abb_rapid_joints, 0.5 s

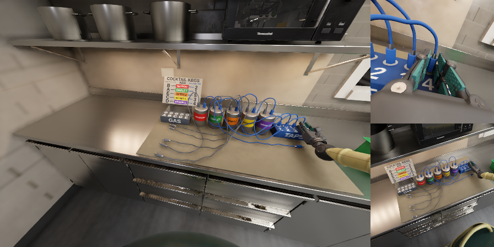R joints 117 71 32 89 -52 35 157, 887 -687 99, 100 -8 0, -8 -100 -1, 19. Torso joints 660. Base. Camera 132 13 604, 80 10 -59, 13 -99 0
MoveAbsJ [116.7,71.4,32.3,89.0,-52.1,34.6,157.2], vmax, fine, tool0;
g_MoveTo 18.9;
Set_torso [660.0];
Set_base [0.0,0.0,0.0];

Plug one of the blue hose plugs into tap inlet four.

MoveAbsJ [117.1,71.9,32.4,89.4,-52.6,33.7,157.5], vmax, fine, tool0;
g_MoveTo 28.8;
Set_torso [658.8];
Set_base [0.1,0.0,0.1];
